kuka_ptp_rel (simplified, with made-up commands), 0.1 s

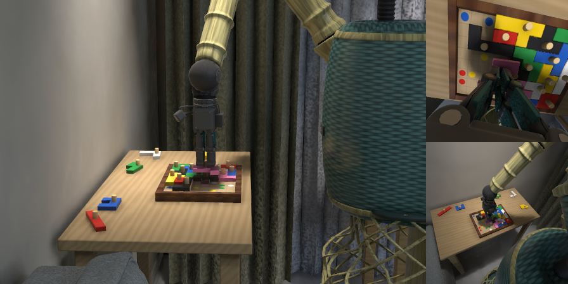R joints 146 7 35 129 -47 -34 75, 515 -10 88, 0 -1 -100, -11 -99 1, 6. Torso joints 496. Camera 406 1597 502, 5 -97 -22, -100 -6 0

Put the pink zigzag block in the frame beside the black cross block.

PTP_REL {A1 -0.19, A2 -0.30, A3 0.30, A4 -0.27, A5 -0.24, A6 -0.10, A7 1.42}
GRIP(0.0)
